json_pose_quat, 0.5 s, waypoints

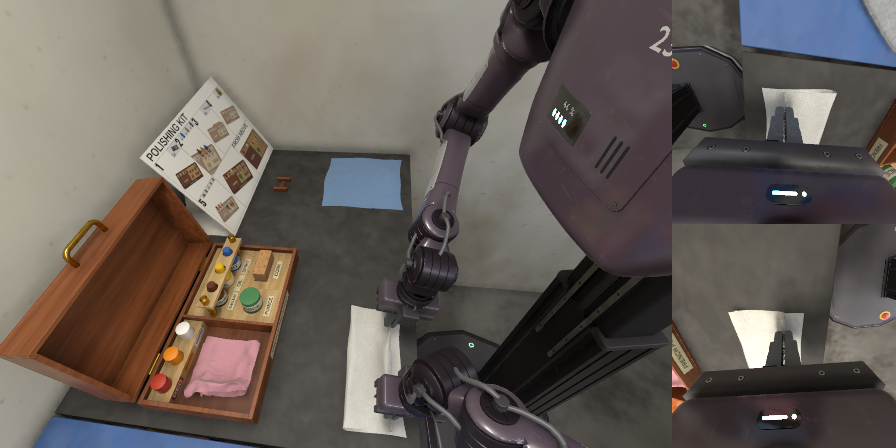R 297 -31 845, 25 -4 -97, -96 15 -26, 2. L 323 141 845, 25 -4 -97, 96 -14 26, 2. Base. Camera 397 281 1508, 0 -67 -74, -100 5 -5
{"right": {"position": [0.297, -0.031, 0.845], "rotation": [0.085, -0.646, 0.753, -0.097], "gripper": 0.002}, "left": {"position": [0.323, 0.141, 0.845], "rotation": [0.097, 0.751, 0.647, 0.085], "gripper": 0.002}, "base": [0.000, 0.000, 0.000]}

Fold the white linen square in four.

{"right": {"position": [0.295, -0.031, 0.843], "rotation": [0.085, -0.646, 0.752, -0.097], "gripper": 0.026}, "left": {"position": [0.323, 0.141, 0.843], "gripper": 0.026}}
